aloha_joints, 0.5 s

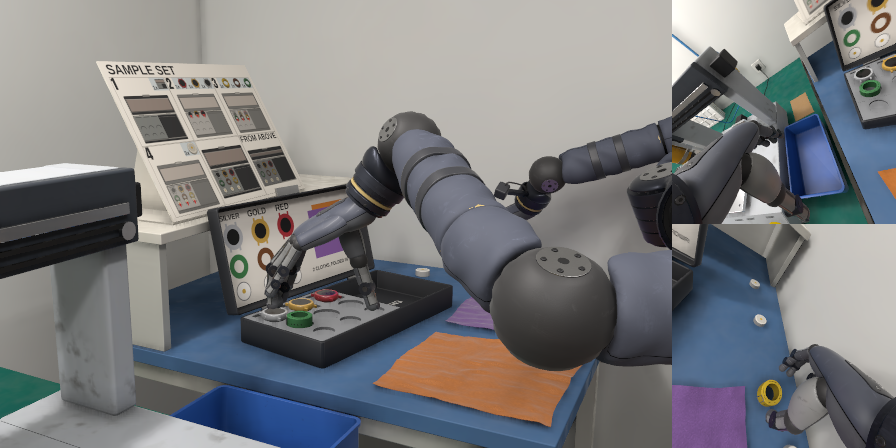R joints 65 136 -87 115 68 -45 58, 190 -686 54, 0 0 -100, 46 -89 0, 59, tips 15 10 124, 24 84 126, 6 83 125, -10 40 66, -21 39 59. L joints 89 5 -70 85 55 -91 58, 572 -87 165, 0 0 -100, -97 26 0, 96, tips 15 12 123, 21 -106 124, 4 -106 125, -13 -107 122, -28 -104 102. Torso joints 597. Base. Camera 584 754 432, -3 -98 -20, -100 3 0
[1.554, 0.095, -1.228, 1.486, 0.953, -1.590, 1.015, 1.00, 0.015, 0.012, 0.123, 0.021, -0.106, 0.124, 0.004, -0.106, 0.125, -0.013, -0.107, 0.122, -0.028, -0.104, 0.102, 1.141, 2.377, -1.516, 2.003, 1.179, -0.782, 1.018, 0.61, 0.015, 0.010, 0.124, 0.024, 0.084, 0.126, 0.006, 0.083, 0.125, -0.010, 0.040, 0.066, -0.021, 0.039, 0.059, 0.597, 0.000, 0.000, 0.000]

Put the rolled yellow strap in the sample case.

[1.554, 0.095, -1.228, 1.486, 0.953, -1.590, 1.015, 1.00, 0.015, 0.012, 0.123, 0.021, -0.106, 0.124, 0.004, -0.106, 0.125, -0.013, -0.107, 0.122, -0.028, -0.104, 0.102, 1.163, 2.343, -1.595, 1.998, 1.087, -0.748, 1.089, 0.57, 0.015, 0.012, 0.124, 0.024, 0.082, 0.125, 0.006, 0.082, 0.125, -0.010, 0.040, 0.065, -0.021, 0.038, 0.059, 0.597, 0.000, 0.000, 0.000]
